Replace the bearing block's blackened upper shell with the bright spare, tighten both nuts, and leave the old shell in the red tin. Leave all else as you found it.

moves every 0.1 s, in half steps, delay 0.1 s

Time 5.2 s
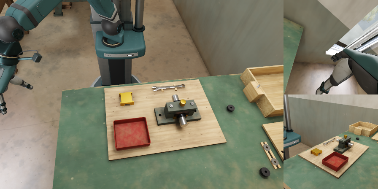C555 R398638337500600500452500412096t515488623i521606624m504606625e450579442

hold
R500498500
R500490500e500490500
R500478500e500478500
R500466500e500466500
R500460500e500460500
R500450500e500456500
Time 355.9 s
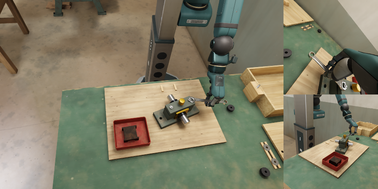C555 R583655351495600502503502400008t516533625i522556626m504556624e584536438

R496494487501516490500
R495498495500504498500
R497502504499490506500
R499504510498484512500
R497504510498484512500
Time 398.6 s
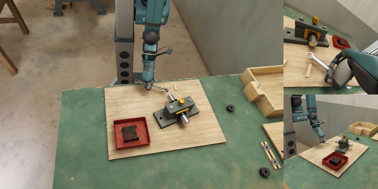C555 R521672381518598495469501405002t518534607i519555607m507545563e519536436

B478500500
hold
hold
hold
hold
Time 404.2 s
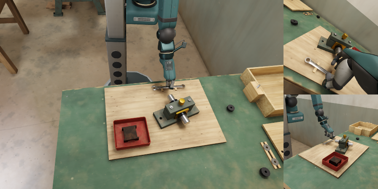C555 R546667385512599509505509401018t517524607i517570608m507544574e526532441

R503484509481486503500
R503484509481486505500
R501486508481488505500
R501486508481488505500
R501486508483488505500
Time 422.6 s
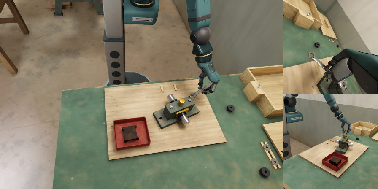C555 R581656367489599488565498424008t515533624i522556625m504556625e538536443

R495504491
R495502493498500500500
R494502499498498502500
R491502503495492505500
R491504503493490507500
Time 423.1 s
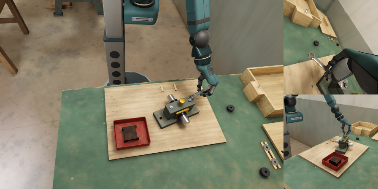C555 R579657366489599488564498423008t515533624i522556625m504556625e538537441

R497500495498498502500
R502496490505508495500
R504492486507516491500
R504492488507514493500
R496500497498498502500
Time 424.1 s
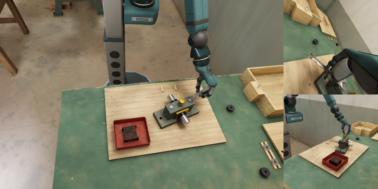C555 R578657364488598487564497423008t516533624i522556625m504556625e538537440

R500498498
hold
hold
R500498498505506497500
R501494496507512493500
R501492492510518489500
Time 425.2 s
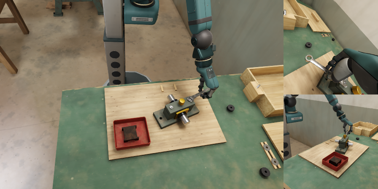C555 R579654362499600503543503410009t514532624i522554624m503556624e537538440

R499488482512526488500t503520493i499495498
R501490482507520491500
R501494482501512494500
R501496480499506496500
R501498480498504498500
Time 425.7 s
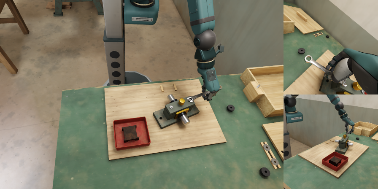C555 R581652358510599510526507404009t514531624i521554624m504556624e536538439

R500500484498502498500t503521493
R500500488
R499498494
hold
hold
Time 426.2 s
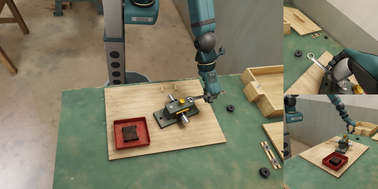C555 R581652355512599509524506403009t516531625i521555624m504555624e537540437

R499500494498500500500
R500500490
R500502486498502498500
R498500484496502497500m501495498
hold
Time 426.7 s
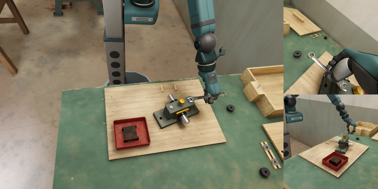C555 R581652354512599508524505403008t517531625i521555625m504554624e537540437

Rt499521492i499493497
hold
hold
R498498500502500500500
R499498506t497520493i500492497
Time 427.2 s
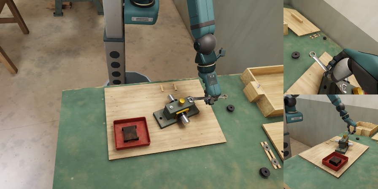C555 R581652353513599506523503403008t518532624i521556625m504554624e537541436

R501498506
R503498505500498500500
R509500505
R513500506500496500500
R513500506
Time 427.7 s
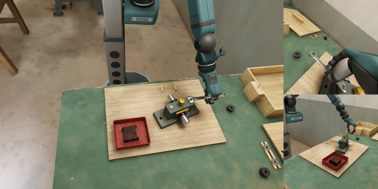C555 R582652354513599507524504403008t516533624i521557625m504555625e537540437

R513498506500496500500
R513496506
R512494504
R508496503500498500500
hold
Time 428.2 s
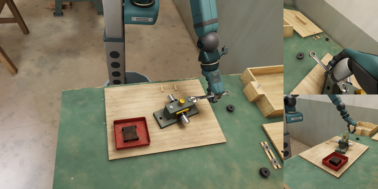C555 R585651355512599507526504404008t516534624i521557625m504556625e538540437

Rm500492496
hold
hold
R500494500
R500488500
R500480500
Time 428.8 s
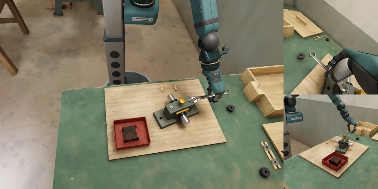C555 R585651356512599507527504404008t515534624i521557625m504556625e538540438

R500476500
R490476500498500500500
R474478500494500501500
R453482501490500500500
R439488499488502502500
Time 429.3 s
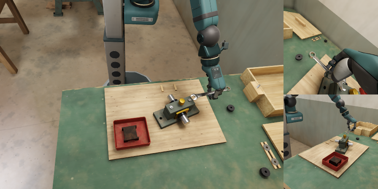C555 R582645356512599505527501404008t515534624i521557625m504556625e536537440

R431492499486502502500
R427492499485502504500
R423492498485502504500
R421492498485504506500
R423494498485504506500
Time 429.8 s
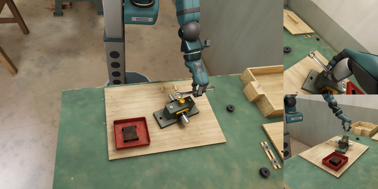C555 R564643355510599491525489404008t515534624i521557625m504556625e529532444

R429494499487504506500
R439494499487504506500
R450494498489504504500
R468498499493502503500
R486498500
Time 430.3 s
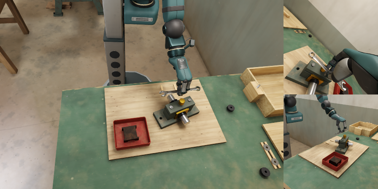C555 R549641354505598480522479405008t515534624i521557625m504556625e523529446

R496500499
hold
R498500500
hold
hold
R498498500
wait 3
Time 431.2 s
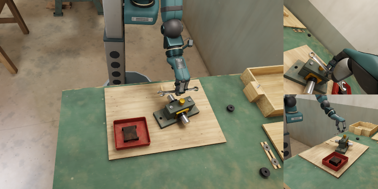C555 R548641354505598480523479405008t515534624i521557625m504556625e522528446

B502500500
B509500500
B521500500
B535500500
B546500500
B555500500
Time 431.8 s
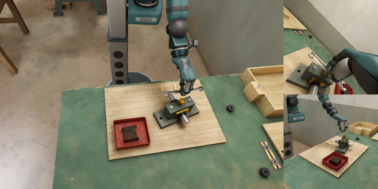C555 R555641354505598480522479405008t515534624i521557625m504556625e530528447

B562500500
B567500500
B567500500
B565500499
B561500499
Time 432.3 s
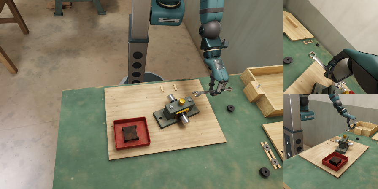C555 R587641355505598480523479405008t515534624i521557625m504556625e561528448

Rm501491495 B555500500
B545500500
B533500500
B520500500
hold
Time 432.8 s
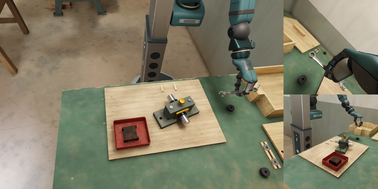C555 R613641356504598480522479405008t515534624i521557625m504556625e587528448

hold
hold
hold
hold
hold
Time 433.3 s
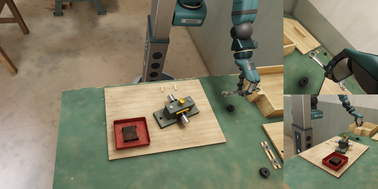C555 R615641356505598480522479405008t515534624i521557625m504556625e589528448

hold
R486500500504500503500
R469502501505500507500
R453502501509502509500
R445504502510502512500
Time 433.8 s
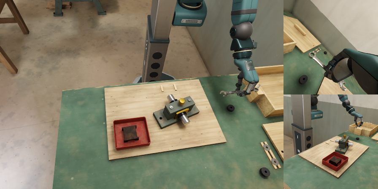C555 R612642356502598481523481404008t515534624i521557625m504556625e588528448

R437504500512502512500
R435506500512502512500
R433508502514502512500
R435512502514500512500
R443522499511500510500
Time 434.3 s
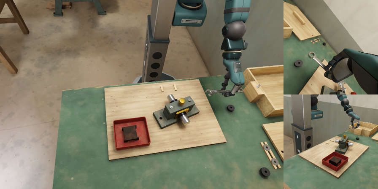C555 R596643357492599492522494403008t515534624i521557625m504556625e583528448

R456534499509500507500
R474542500
R490538500
R498524502
hold
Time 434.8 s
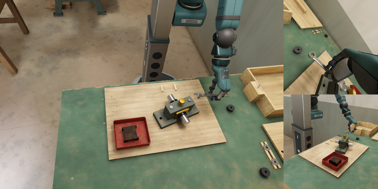C555 R587652357487599499523502403008t515534624i521557625m504556625e581532442

hold
R498500500
hold
R496506497498504498500
R494514497499506496500
R492518497
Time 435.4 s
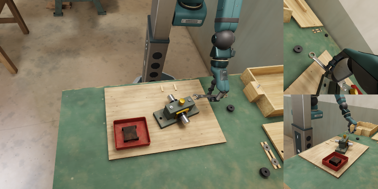C555 R587653357487599498522501402008t515534624i521557625m504556625e581533441

R493514495500502500500
R493508495500500502500
R493504495
R492502499
R492502501498500502500
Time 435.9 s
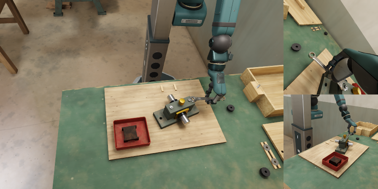C555 R585656355488599498520501402008t515534624i521557625m504556624e580535439

R493502505497494506500
R495502505497490508500
R496500497500498502500
R498496490503510494500
R496492485504516488500
